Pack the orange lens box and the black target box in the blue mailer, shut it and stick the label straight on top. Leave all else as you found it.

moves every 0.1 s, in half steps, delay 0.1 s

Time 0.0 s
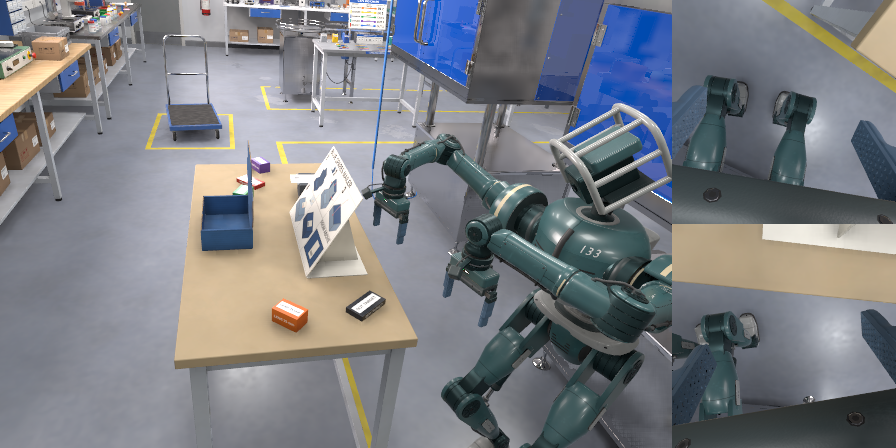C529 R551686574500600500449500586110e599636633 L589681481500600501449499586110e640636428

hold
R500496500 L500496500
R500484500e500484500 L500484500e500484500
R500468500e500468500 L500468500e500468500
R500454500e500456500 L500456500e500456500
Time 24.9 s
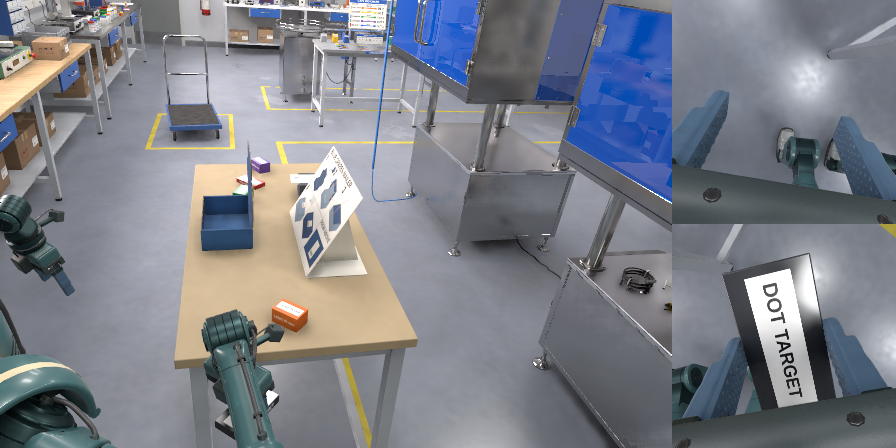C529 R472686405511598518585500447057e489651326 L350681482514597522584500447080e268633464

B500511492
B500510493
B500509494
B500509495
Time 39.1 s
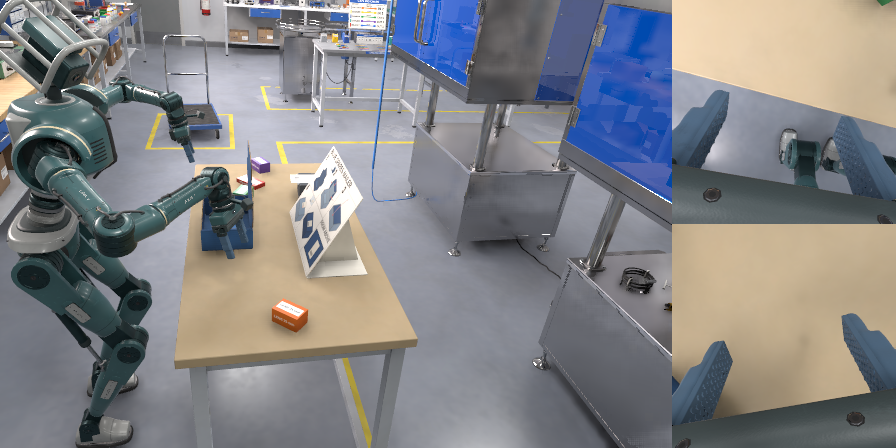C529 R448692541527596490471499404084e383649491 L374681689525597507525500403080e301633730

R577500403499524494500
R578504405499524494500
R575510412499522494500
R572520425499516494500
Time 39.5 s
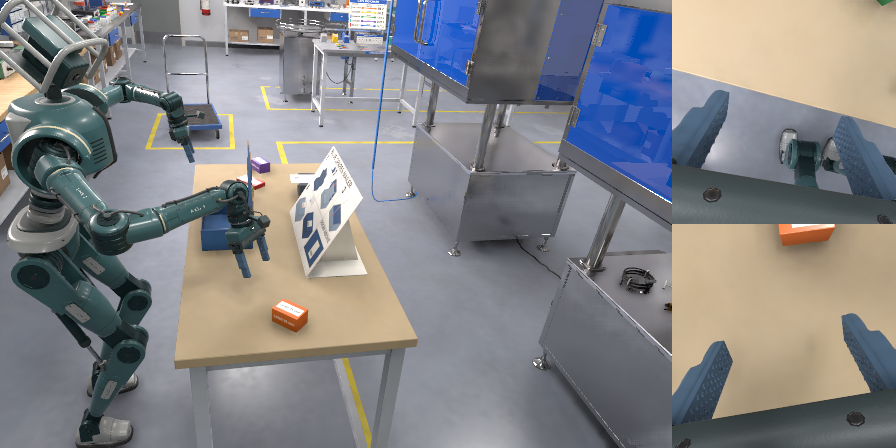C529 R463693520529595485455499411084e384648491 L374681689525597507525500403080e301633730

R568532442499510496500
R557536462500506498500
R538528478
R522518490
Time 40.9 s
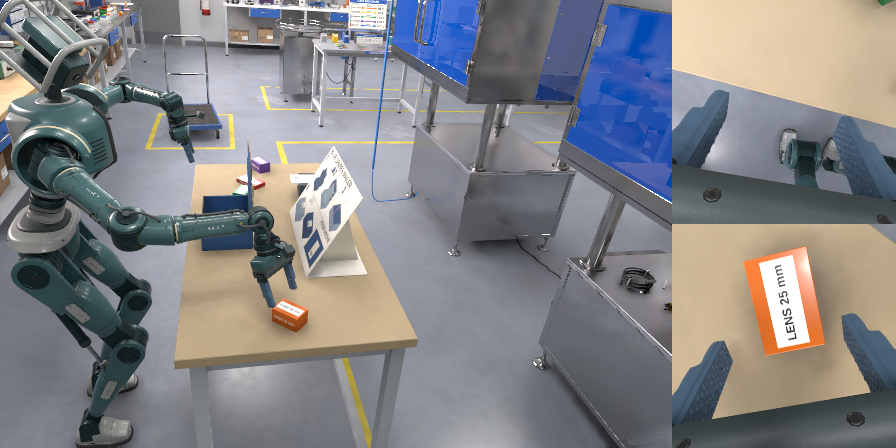C529 R479703506529594482448500414084e391651500 L374681689525597507525500403080e301633730

R520544489
R517544492
R513534495
R507522496
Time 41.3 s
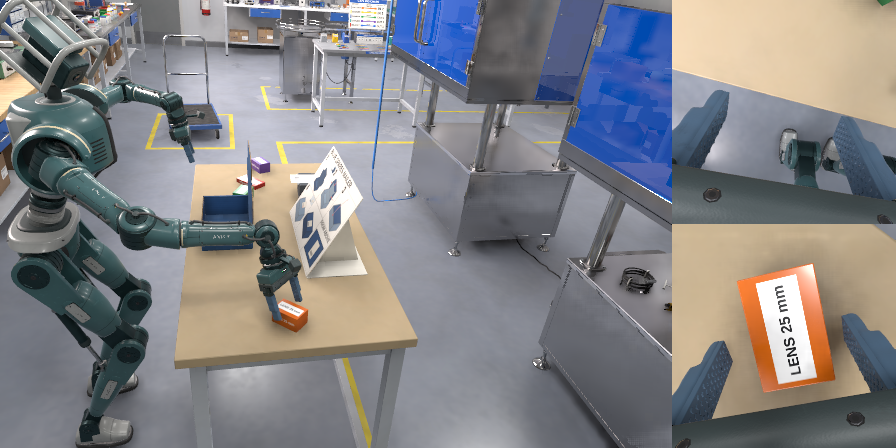C529 R483713504529594482448499414084e393653506 L374681689525597507525500403080e301633730

R504510499
hold
hold
R500500498
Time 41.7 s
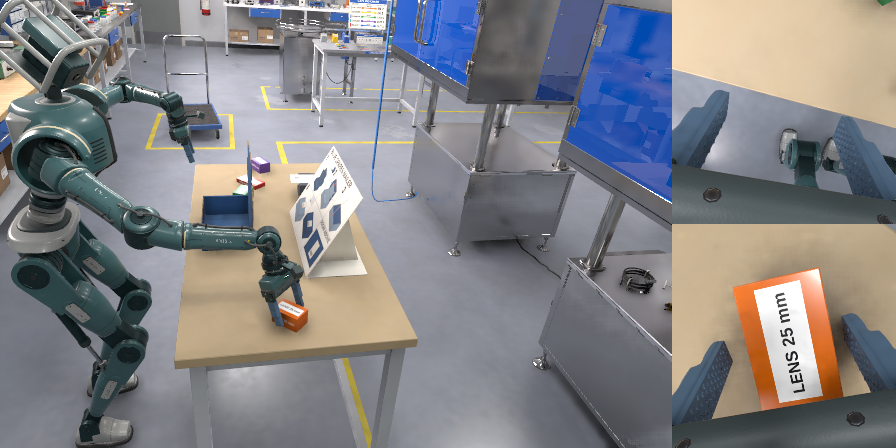C529 R484715504529594482448499414084e394654507 L374681689525597507525500403080e301633730

hold
hold
R500500500500500500460
R500500500500500500460
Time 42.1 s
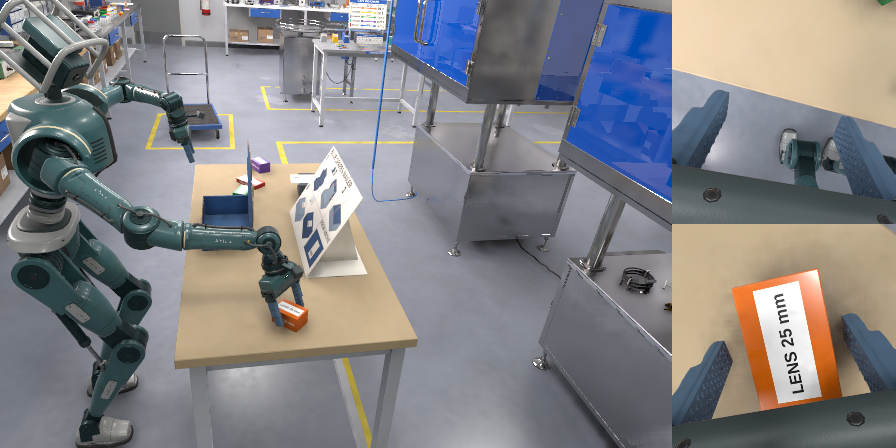C529 R484715504529594482448499414083e394654507 L374681689525597507525500403080e301633730

R500500500500500500460
R500500500500500500460
R500500500500500500460
R500500500500500500460
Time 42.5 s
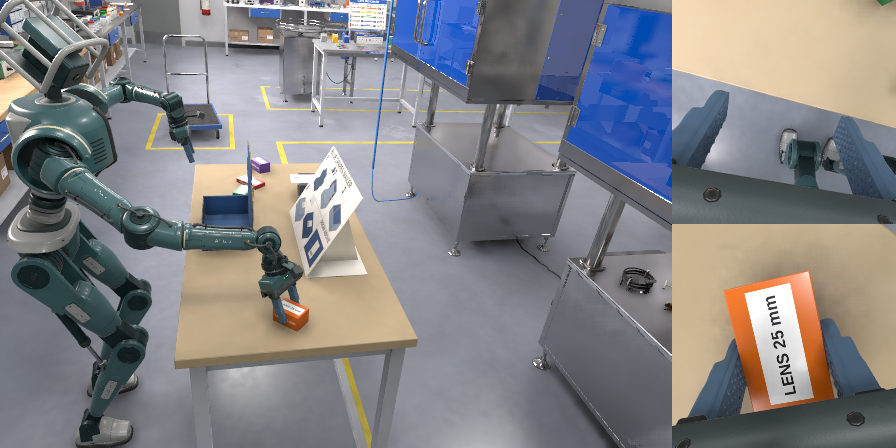C529 R484715504529594482448499414052e394654507 L374681689525597507525500403080e301633730

R500500500500500500490
R500500500500500500490
R500494500500500500490
R500484500
R500460500
R499434502
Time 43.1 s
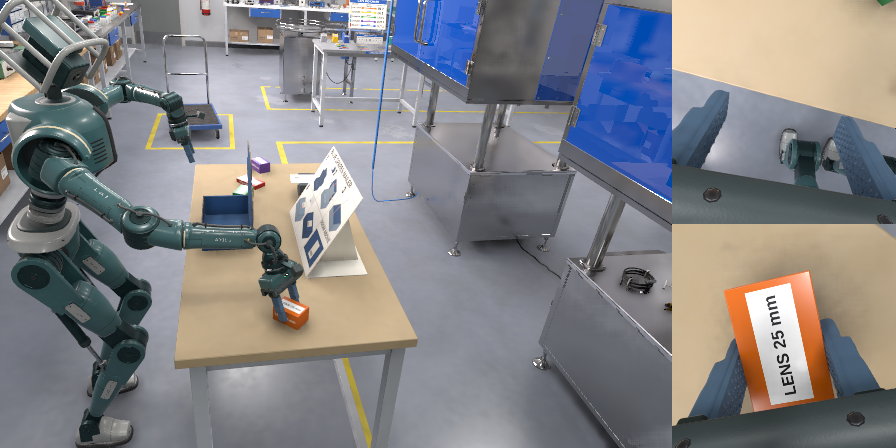C529 R484711504529594482448499414052e393652506 L374681689525597507525500403080e301633730

R490418511500498500500e493466473
R475418525500494500500
R456432546500490500500
R435452569500486500500
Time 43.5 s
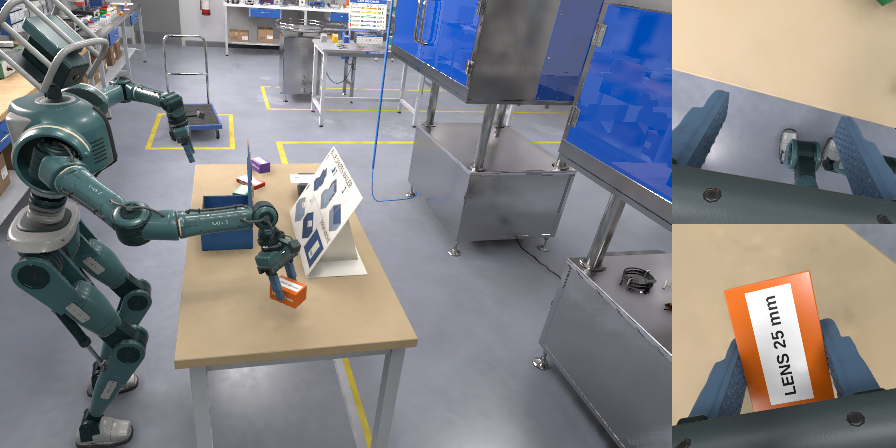C529 R479694509530594483452500412052e390647499 L374681689525597507525500403080e301633730

R420470585500484502500
R415476593500482502500
R413478597500480502500
R412478595500480502500e491496488
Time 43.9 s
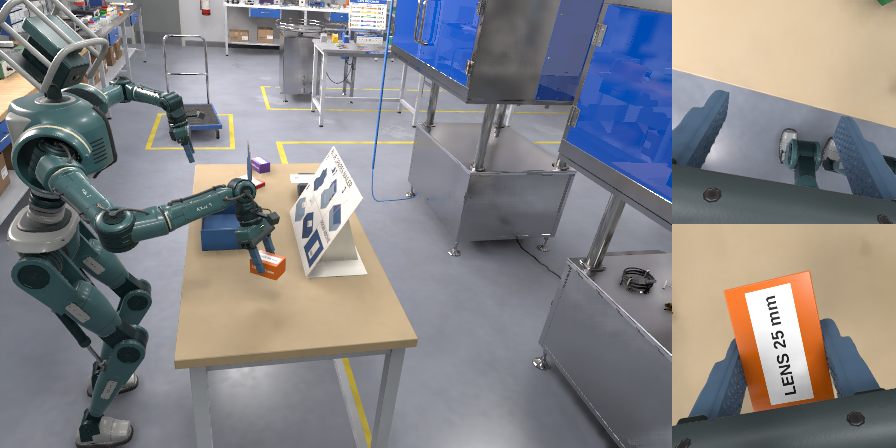C529 R465689526532594486462500408052e386647493 L374681689525597507525500403080e301633730

R410478596500482502500e500496498
R411478598500482502500e506500507
R411478598500480502500e512506516
R414478597500480500500e521504526
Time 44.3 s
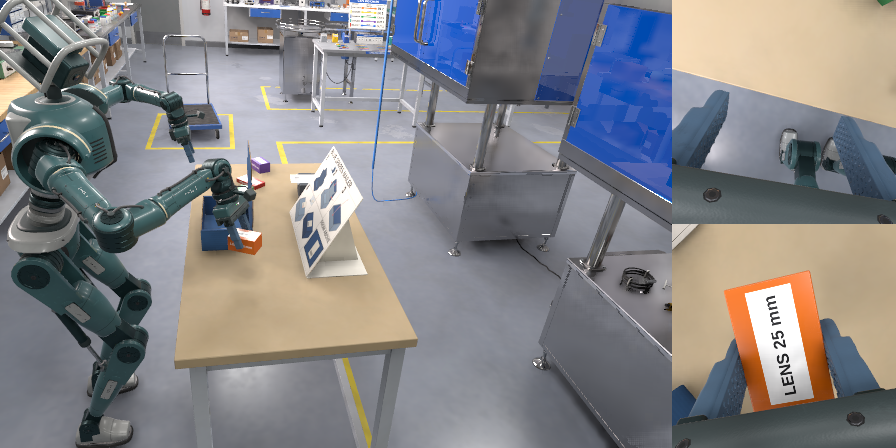C529 R444683549533594492477500403052e386647493 L374681689525597507525500403080e301633730

R419482600500482500500
R429488604500482502500
R443498611500480502500
R459506619500480500500e547496583
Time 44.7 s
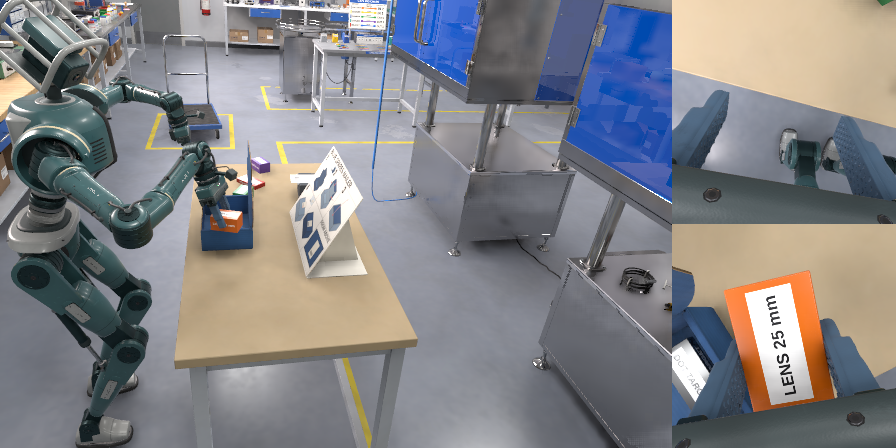C529 R430681571534594496490499400052e393650504 L374681689525597507525500403080e301633730

R471514626500480500500e545492594
R477518627502482500500e537502600
R476520629502482500500
R478520629500480500500
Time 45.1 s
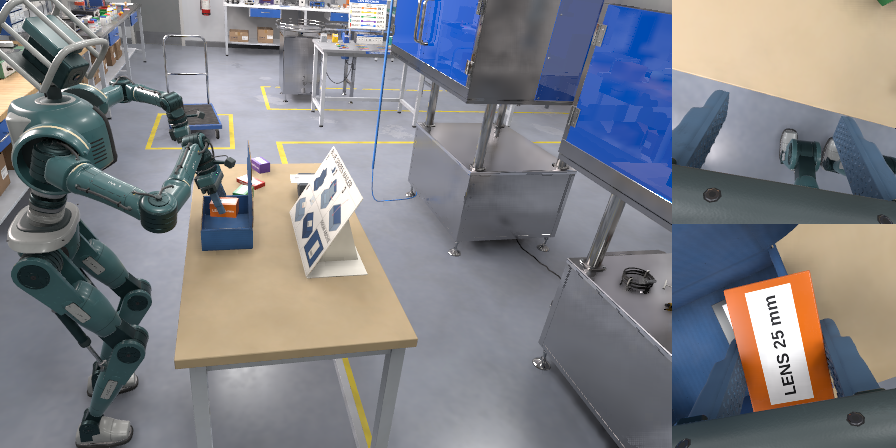C529 R424684599534594501504500400052e402650525 L374681689525597507525500403080e301633730

R479518625500480500500
R480518620502482500500
R483514601502486500500
R487510573502490500500e496496561
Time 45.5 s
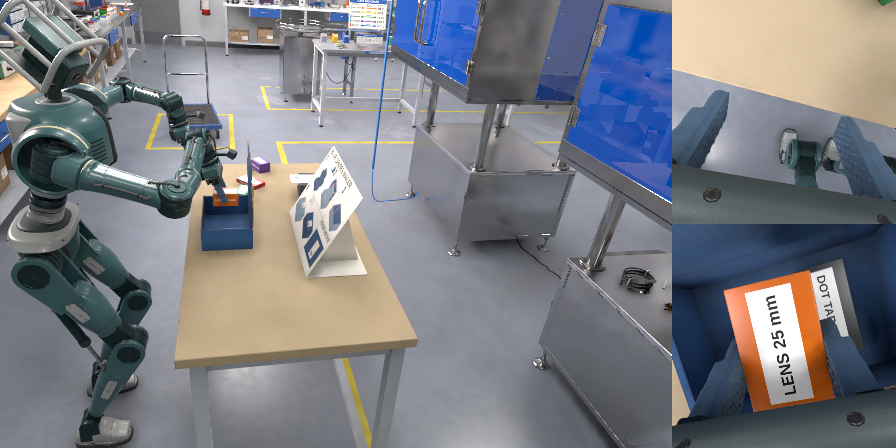C529 R421688621534594505515499401052e403651543 L374681689525597507525500403080e301633730

R494506543502492500500
R498502517
hold
hold
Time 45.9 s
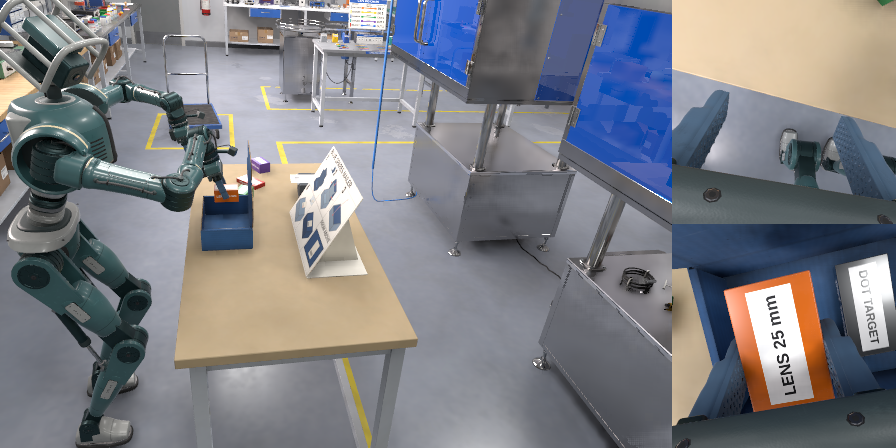C529 R420689629534594507520500402052e403651552 L374681689525597507525500403080e301633730

R500512500
R502528500
R504550501
R507566502
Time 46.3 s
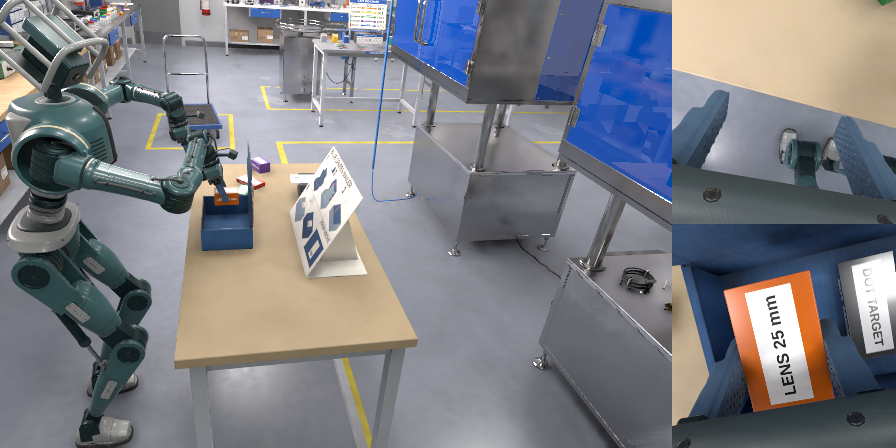C529 R420695629534594507520500402052e402654551 L374681689525597507525500403080e301633730

R507576502
R507572502
R505556503
R502540501
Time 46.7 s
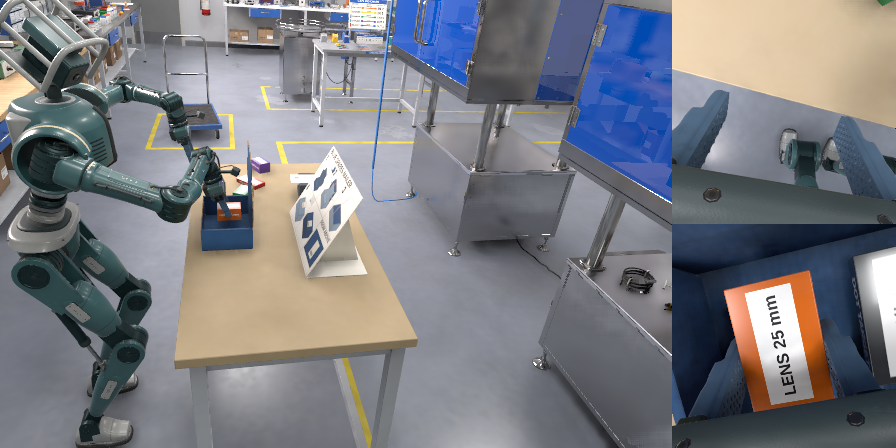C529 R422710629534594506520499402052e399661551 L374681689525597507525500403080e301633730

R502524500e500504498
R502514500
hold
hold
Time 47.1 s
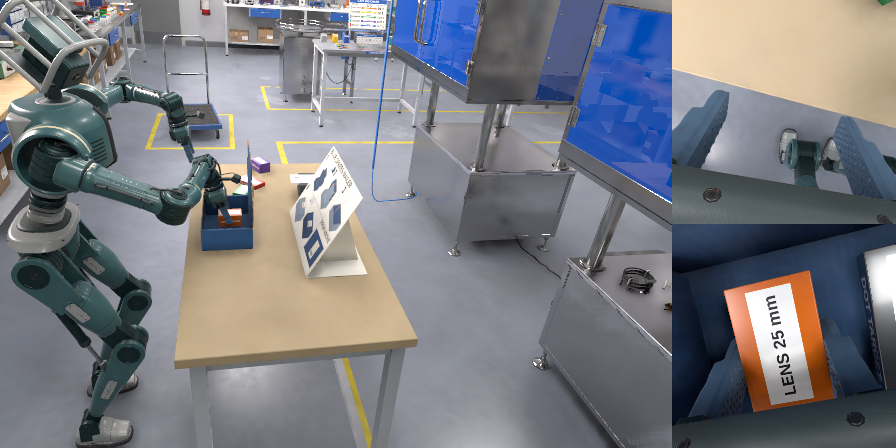C529 R422714629534594507520500402052e399661551 L374681689525597507525500403080e301633730

hold
R500500500500500500518
hold
hold
hold
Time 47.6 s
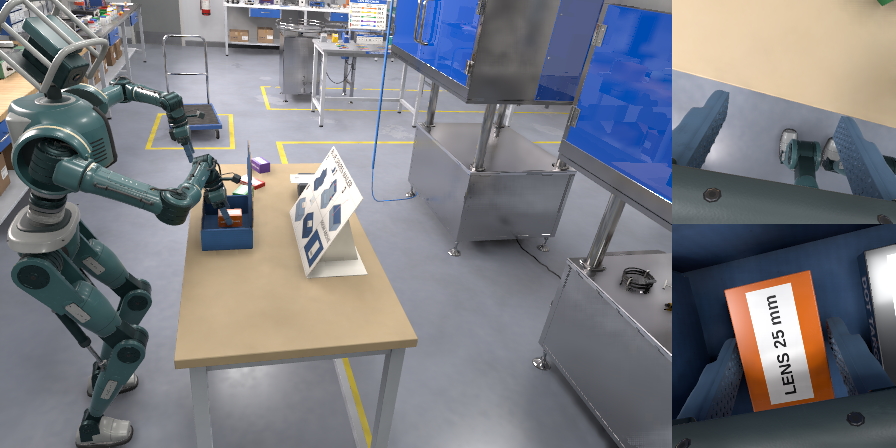C529 R422714629534594507520500402070e399661551 L374681689525597507525500403080e301633730

hold
hold
R498496500 L506498499500504500460
R494486499 L517494494500512498460
R487464497 L536490485497526497463
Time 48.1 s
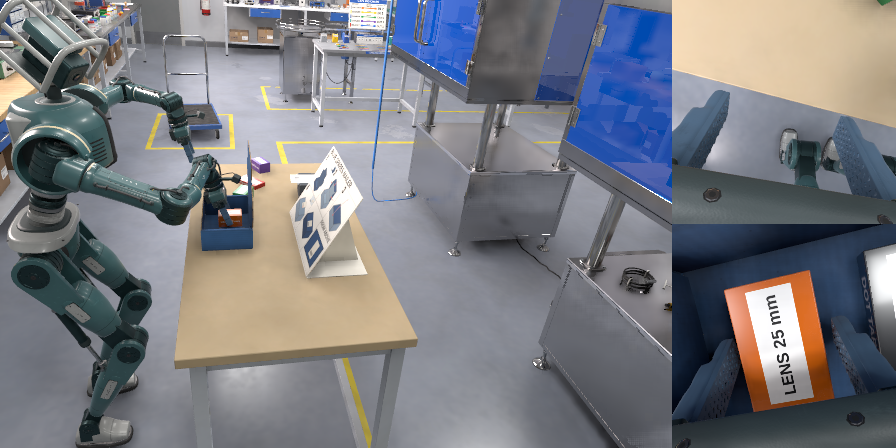C529 R422714629534594507520500402070e399661551 L375681689525597506524500403075e302633730

R480440493 L552484477497540495500
R474422488500498500500 L565480472496550493500
R474412479502494500500 L573478470496556493500
R483418463505484497468e515466451 L575478469496558493500
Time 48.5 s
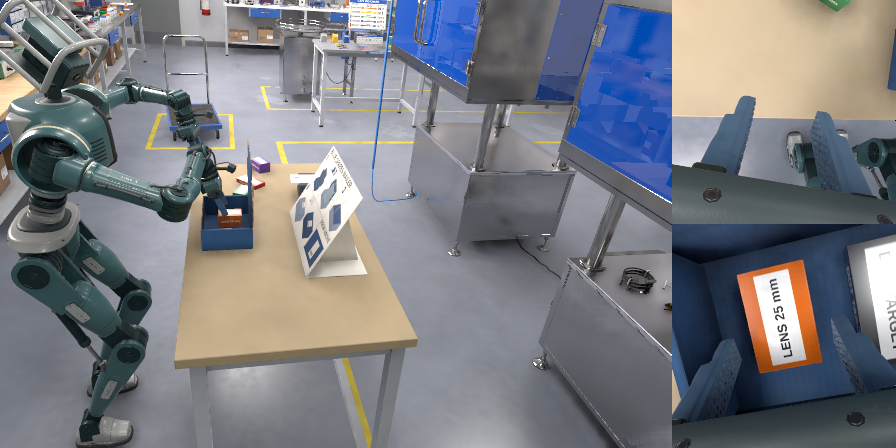C529 R418702628534594507521500402070e401657550 L385678684529596497497497400039e309634730

R500434442511468493500e511470409 L574478467496558491500
R514450422516456490500e498480367 L574478467496558491500
R523462408520448489500 L572476468496558491500
R525468401520444489500 L572476468496558491500
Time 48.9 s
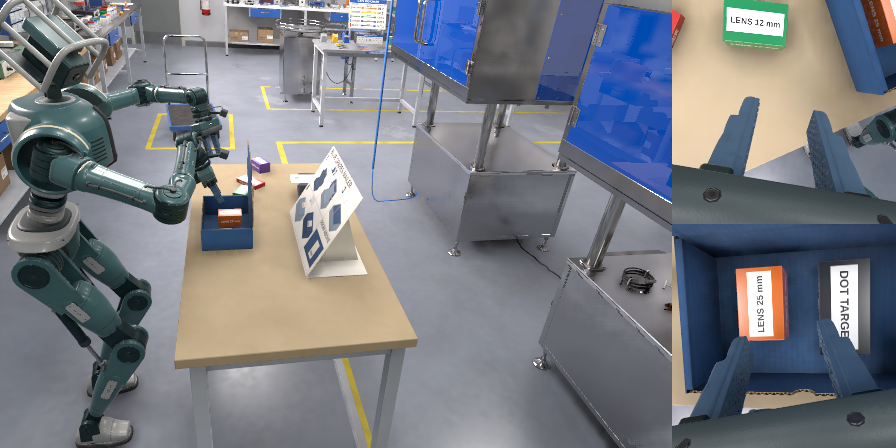C529 R417686614535590525545507411041e401651523 L403673677529593478451495413038e326635725

R525468401519444487500 L571478468496558491500
R525468401521444487500 L571478468496558491500
R525468401522442489500 L571478468496558493500
R526468403520442489500 L567480471496556493500e576488451
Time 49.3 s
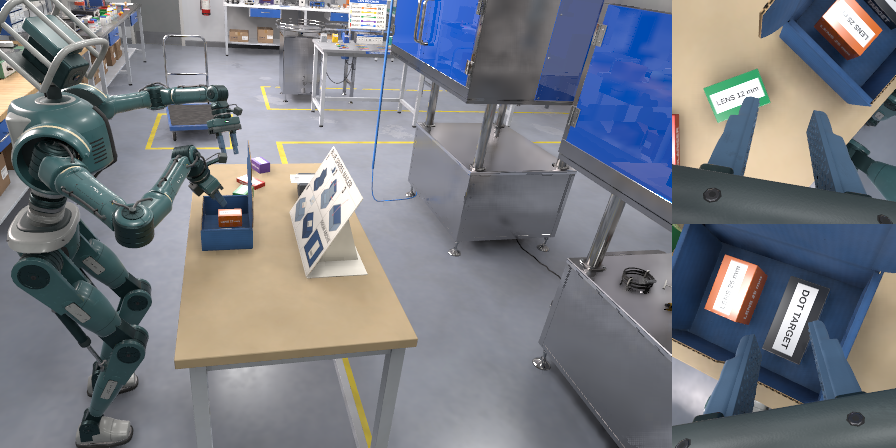C529 R423679593528581552578513439038e384647491 L418668670521591463419496442038e342635717

R530470412519446487500 L562482475498552492500
R539472425521446487500 L553482479498544492500
R558478441521444487500 L539488482497532495500
R575484461521444487500 L524494490499520496500
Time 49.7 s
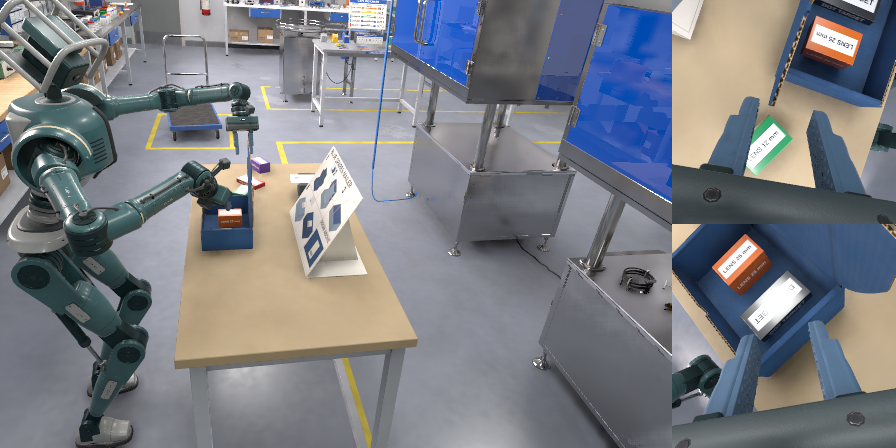C529 R429673576513571569595511470038e374644481 L429664665512589456404498472038e353633708

R585490487519446487500 L512498497
R580494507518452488500 L504498501500502498500
R561496514514464490500e562512578 L500500502
R540498513508476492500e542498556
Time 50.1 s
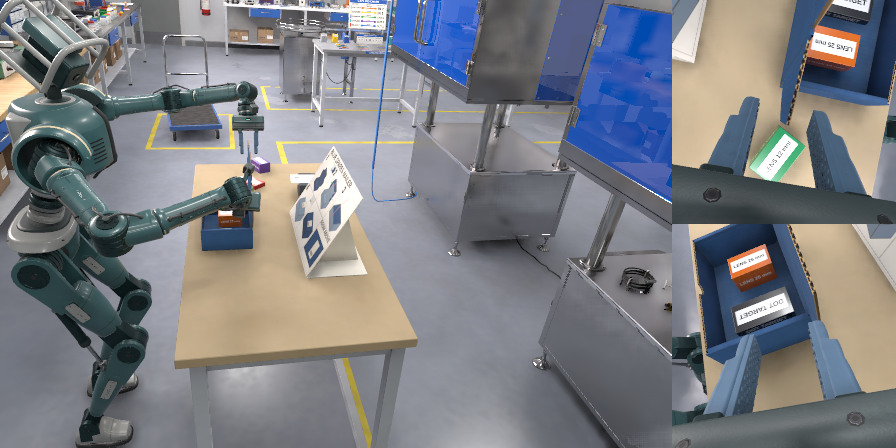C529 R447671571488559580599503512038e388650497 L433663663509588454402500481038e357632705

R518500508
hold
hold
hold
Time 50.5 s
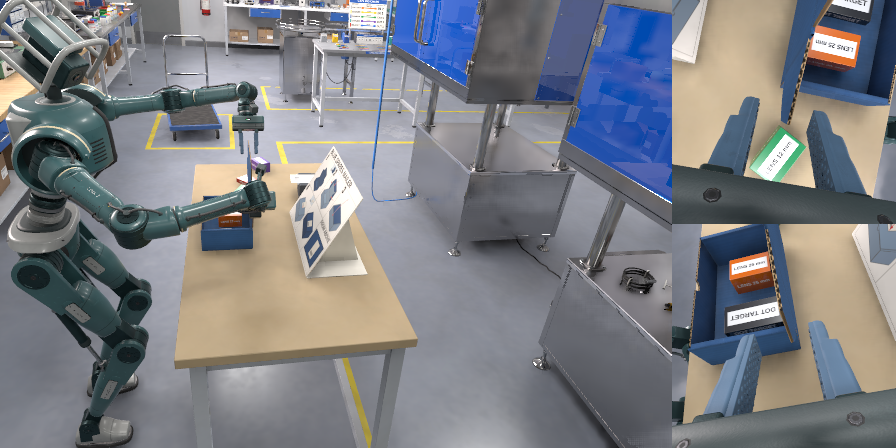C529 R451670572484557580598500519038e391649500 L432663663509588454402500481038e357633705

R498508509 L501510496
R496514519 L502520489
R493522532500498500500 L504534483
R493526539 L505544478
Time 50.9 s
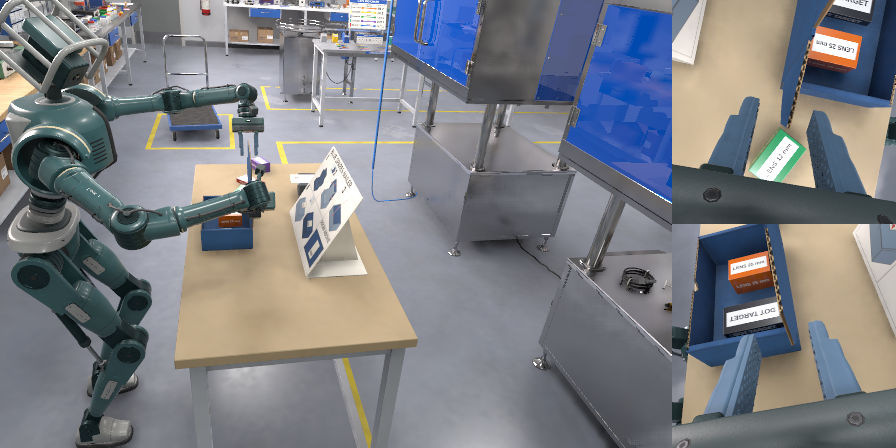C529 R450672575484557580598500519038e391651501 L433666662509588454402500481038e357635704

R493528541 L505546478
R492524537 L504538481
R494518526 L504526485
R496512515 L502518489
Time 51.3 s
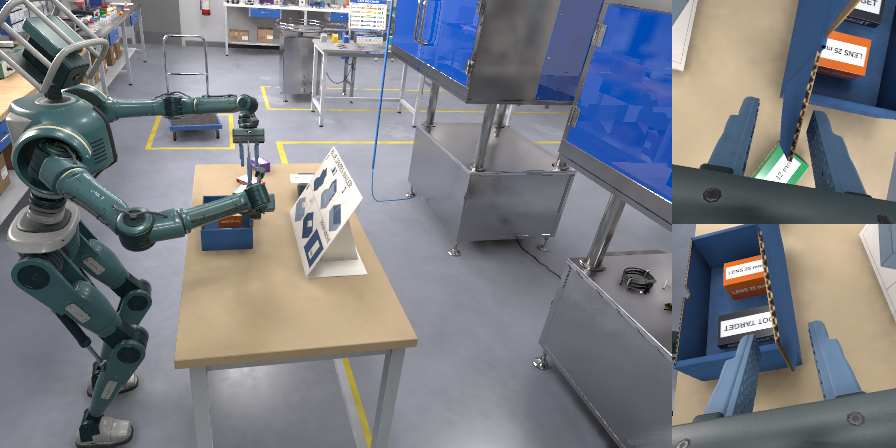C529 R449678583484558580598500520038e392654504 L434675658509588454402500481038e358639703

R499506506 L501508496
L500502500
hold
hold
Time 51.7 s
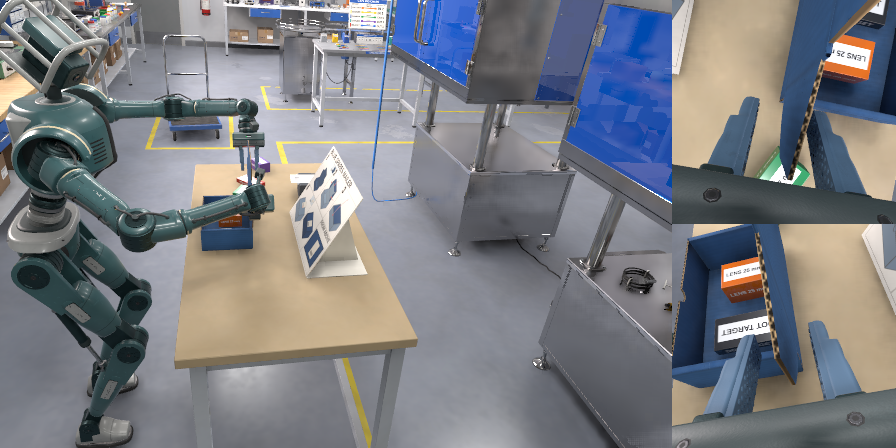C529 R448679585484558580598500520038e392654505 L434676657509588454402500481038e358639702

R500500500500500500463 L500500500500500500462
hold
hold
hold
hold
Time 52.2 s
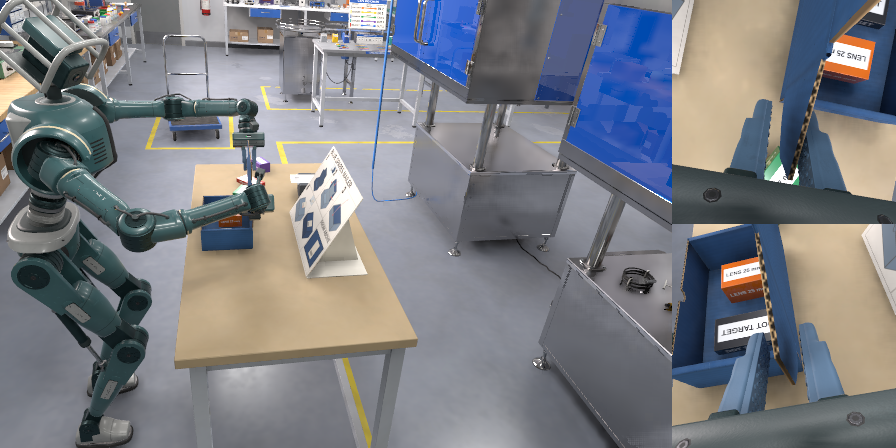C529 R448679585484558580598500520020e392654505 L434676657509588454402500481016e358639702

hold
hold
hold
R498500499500504502500 L500500500500494500500
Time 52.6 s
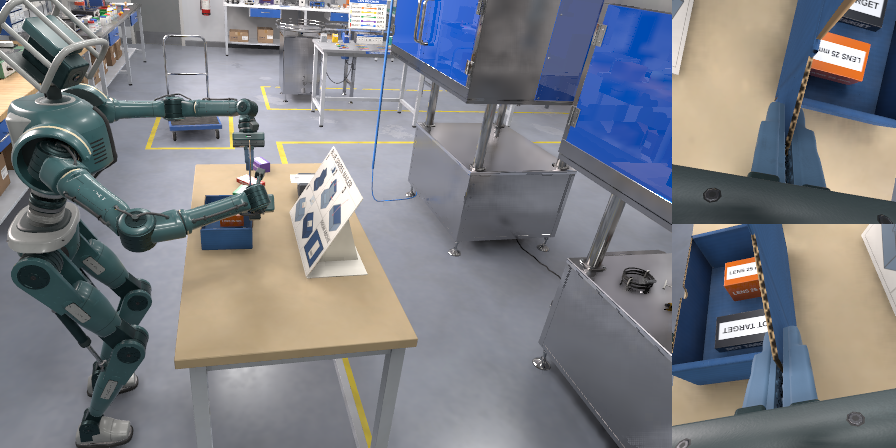C529 R448679585484558580598500520002e392654505 L434676657509588454402500481002e358639702

R496500499500512502500 L498500499500486500500
R492500500500524500500 L493500498500474500500e482498521
R486502501500538500500 L491500496500462500500
R482502502500548502500 L488500495500452500500
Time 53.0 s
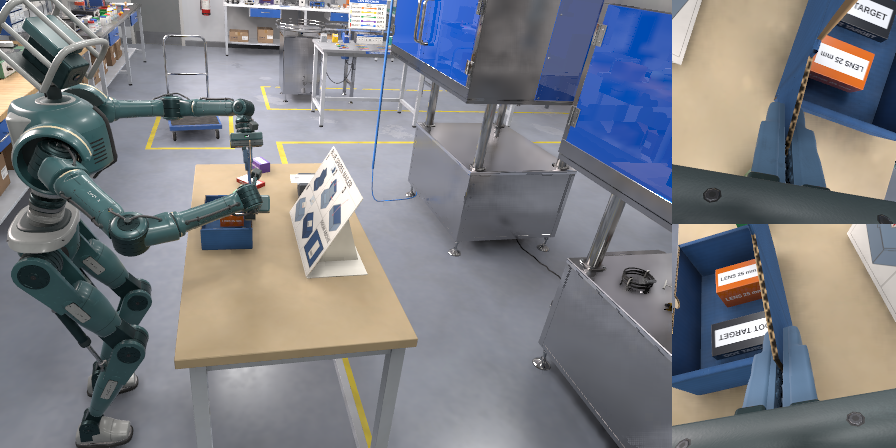C529 R448679585495558582600499507002e389654500 L433676656515588455406500467002e356639705

R480504503499554502500 L488500493500448500500
R481504505499554502500 L489500490500446500500
R481506505499554502500e475470463 L489498488500446500500e483486516
R481506507499550504500e485480479 L491498488500446502500
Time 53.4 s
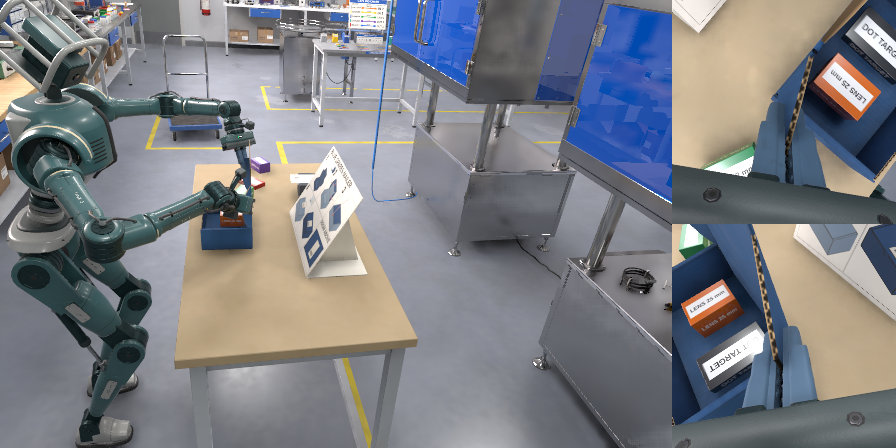C529 R444679585532557576593499462002e378650486 L430677655533588466428500430002e349639712

R483506508499548504500e493506496 L493498487500448502500
R484506512499550502500e500526510 L495500487500448500500
R485508514498552500500 L492500485500448498500
R485508514500554500500 L494500483500446498500
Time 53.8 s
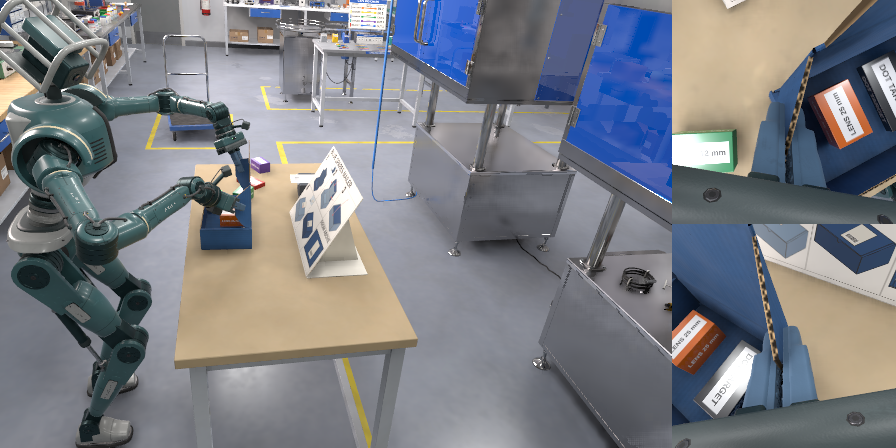C529 R440679587558556559572499431002e377654486 L428677652544588481461500408002e349637712

R485508516503554497500 L493500481501446496500
R487508515505552495500 L491502482500448492500
R485510516506550492500 L489504480499448488500
R485512516509550487500 L487506479500450484500
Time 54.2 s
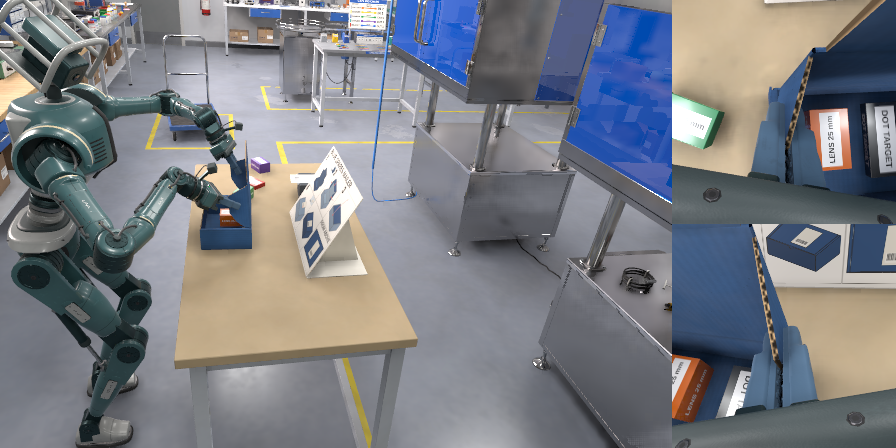C529 R436679589580550532539498408002e382667499 L426677649554584501501501400002e353637708

R483516514514546480500 L485510479501456477500
R480518511517538475500e490558560 L481516480501462471500
R477524508517524467500e478546530 L475522483504476464500
R476528502515510461500e467536502 L472526486509490461500
